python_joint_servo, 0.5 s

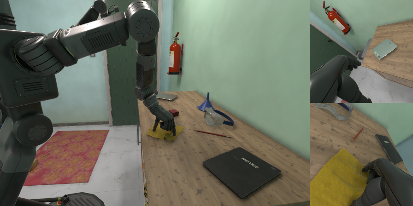R joints -55 131 5 113 58 -58 150, 360 -479 909, 0 0 -100, 20 -98 0, 63, tips 15 -8 124, 15 97 126, 6 43 74, -10 40 66, -21 39 60. L joints 102 2 -55 69 53 -109 53, 530 -20 1328, 0 0 -100, -100 0 0, 96, tips 15 12 123, 21 -106 124, 4 -106 125, -13 -107 122, -28 -104 102. Torso joints 377. Camera -210 -790 1274, 79 52 -32, 55 -84 2
right.servo_j([-0.958, 2.291, 0.080, 1.971, 1.009, -1.007, 2.615])
right.gripper.move(0.063)
right.move_thumb(0.015, -0.008, 0.124)
right.move_index(0.015, 0.097, 0.126)
right.move_middle(0.006, 0.043, 0.074)
right.move_ring(-0.010, 0.040, 0.066)
right.move_little(-0.021, 0.039, 0.060)
left.servo_j([1.788, 0.034, -0.956, 1.209, 0.921, -1.909, 0.925])
left.gripper.move(0.096)
left.move_thumb(0.015, 0.012, 0.123)
left.move_index(0.021, -0.106, 0.124)
left.move_middle(0.004, -0.106, 0.125)
left.move_ring(-0.013, -0.107, 0.122)
left.move_little(-0.028, -0.104, 0.102)
torso.move(0.377)

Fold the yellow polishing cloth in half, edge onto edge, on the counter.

right.servo_j([-0.665, 2.274, -0.104, 2.164, 0.920, -0.984, 2.502])
right.gripper.move(0.065)
right.move_thumb(0.015, -0.008, 0.125)
right.move_index(0.015, 0.101, 0.125)
left.servo_j([1.790, 0.036, -0.954, 1.211, 0.922, -1.911, 0.924])
torso.move(0.376)
